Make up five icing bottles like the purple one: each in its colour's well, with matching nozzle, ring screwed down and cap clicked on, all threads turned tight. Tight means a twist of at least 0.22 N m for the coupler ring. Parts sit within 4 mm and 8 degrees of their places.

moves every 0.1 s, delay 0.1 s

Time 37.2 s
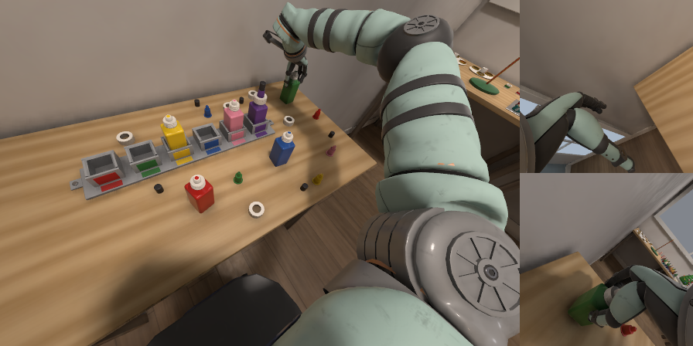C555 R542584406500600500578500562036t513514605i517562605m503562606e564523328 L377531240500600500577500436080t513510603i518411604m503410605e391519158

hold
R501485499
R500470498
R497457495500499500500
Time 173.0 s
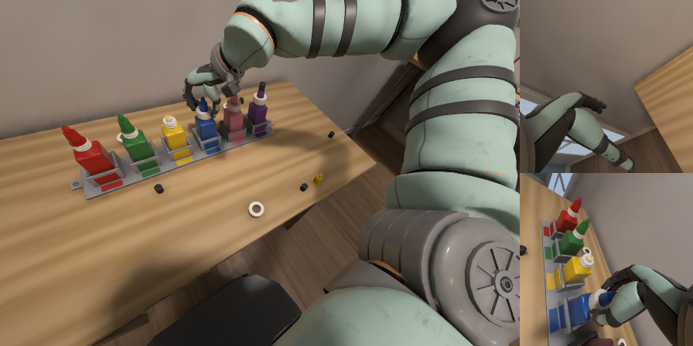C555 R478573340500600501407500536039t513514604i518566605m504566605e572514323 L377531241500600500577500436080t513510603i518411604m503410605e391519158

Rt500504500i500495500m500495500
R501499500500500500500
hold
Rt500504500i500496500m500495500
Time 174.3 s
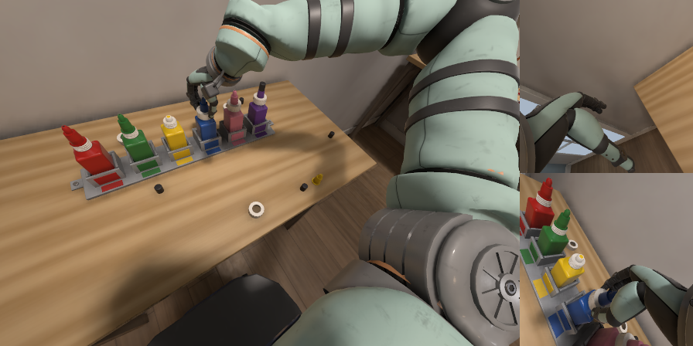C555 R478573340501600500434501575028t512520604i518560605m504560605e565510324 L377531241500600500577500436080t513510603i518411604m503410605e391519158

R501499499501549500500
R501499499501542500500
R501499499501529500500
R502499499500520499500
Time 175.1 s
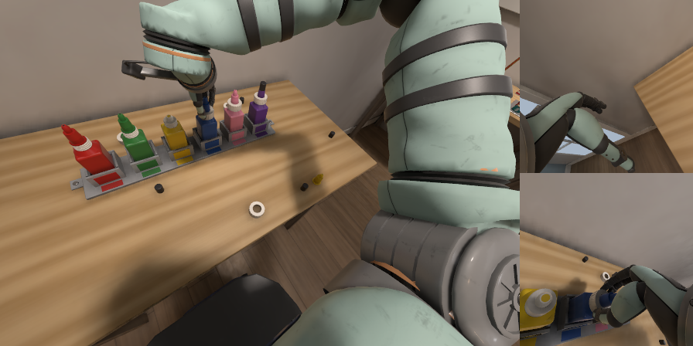C555 R478572340500600501519499598028t508520604i518559605m504561605e544502321 L377531240500600500577500436080t513510603i518411604m503410605e391519158

R503499499500518500500
R503499498499518500500
R503499498499518500500t512530489
R503499498500514500500
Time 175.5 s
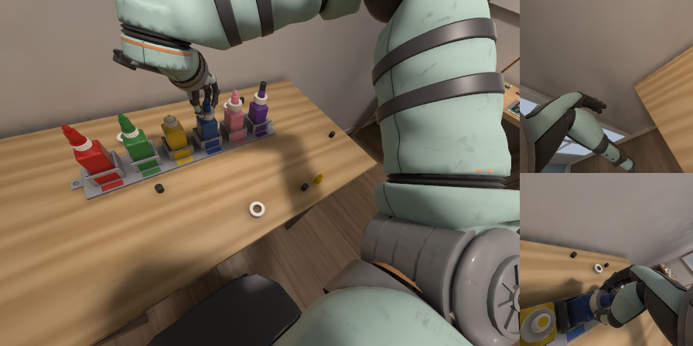C555 R478572340500600500544500590027t507520604i519558605m505562605e538502320 L377531240500600500577500436080t513510603i518411604m503410605e391519158

Rt514530488m498486495
hold
hold
Rt508516496i498491498m501493498
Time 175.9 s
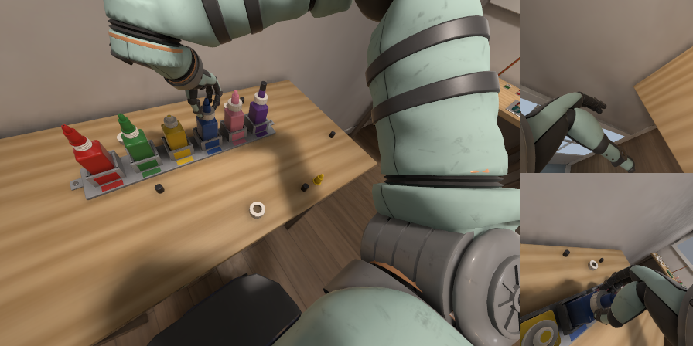C555 R478572340500600501551499586027t508520604i520558605m503562605e537502319 L377531240500600500577500436080t513510603i518411604m503410605e391519157

Rt499500500i499500500m501500500
Rt499499500i499500500m501501500
Rt500498500i499501500m501502500
Rt500498500i499501500m501502500
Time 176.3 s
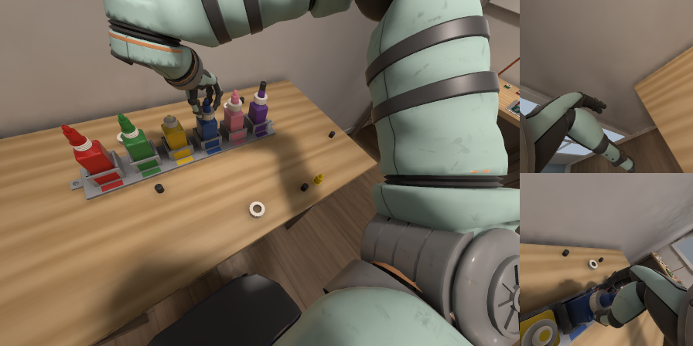C555 R478572340500600501551499586031t507519604i520560605m504563605e537502320 L377531240500600500577500436080t513510603i518411604m503410605e391519158

Rt500497500i500501500m501503500
Rt502491500i499508500m500508500
Rt504492501i499510500m499506500
Rt505494501i498509500m499503500
Ri498502500m499499500
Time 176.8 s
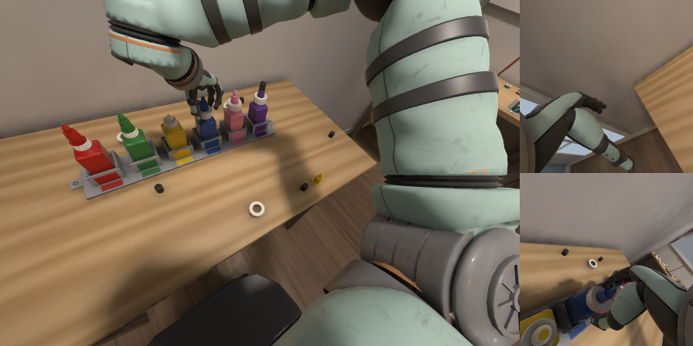C555 R479572340500600501552499586045t509512604i519567605m504570605e537502320 L377531240500600500577500436080t513510603i518411604m503410605e391519158

Ri499499500
Rt501500500
Ri500499500
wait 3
R502499500
R502499501
hold
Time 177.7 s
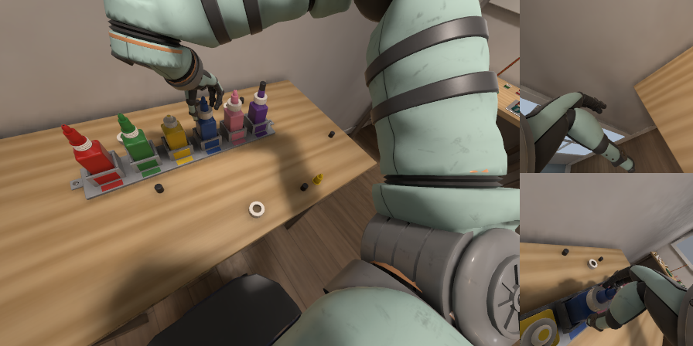C555 R479572340500600501552499586048t512509605i518569605m503569605e537502320 L377531240500600500577500436080t513510603i518411604m503410605e391519158

R502499500
hold
hold
R501486499
R500473497499499500500t501502500i500497500m500497500
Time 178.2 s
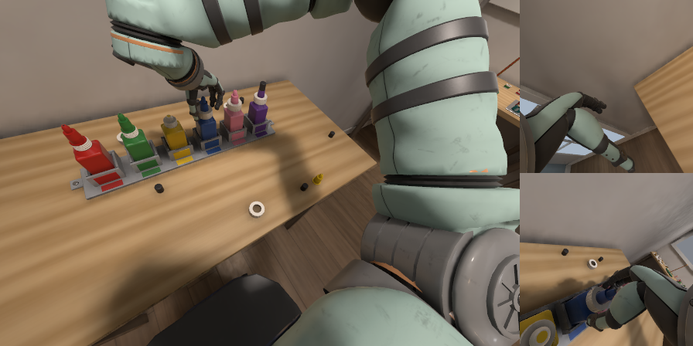C555 R479572340500600500552499586048t512509605i518569605m503569605e537501319 L377531240500600500577500436080t513510603i518411604m503410605e391519158

R497464491499496500500t501508500i500495500m500495500
R493463485500492500500t500506500i500495500m500495500
R489475477500488500500i500495500m500495500
R486491471500485500500t500504500i500495500m500495500
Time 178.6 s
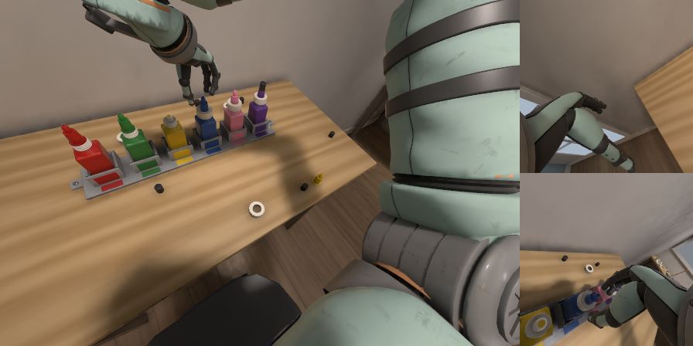C555 R476558335500600500544500590037t513515605i518565605m503565605e538494314 L377531240500600500577500436080t513510603i518411604m503410605e391519158

R484506468500482500500t500501500i500499500m500499500
R482516467500481500500t501509498i500495499m500497499
R482523466499482501500t500502500i500498500m500498500
R483528465499482501500t500507499i500495499m500497499
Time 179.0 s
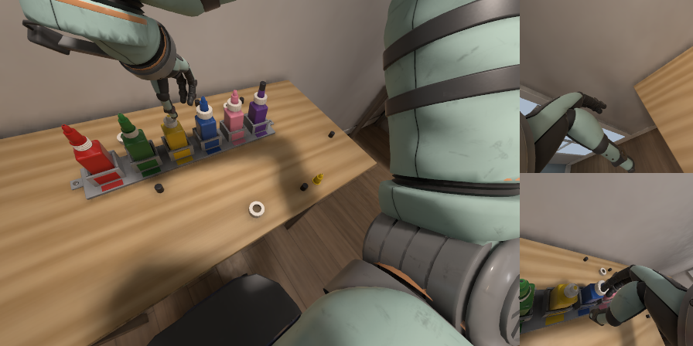C555 R469561323501600500521499598031t513518604i518561605m504562605e534494314 L377531241500600500577500436080t513510603i518411604m503410605e391519158

R484532465500481500500t501514497i500490498m500494499
R484535467500482500500t500498500i500501500m500500501
R485537470499484501500i500504501m500501501
R488537475499486501500
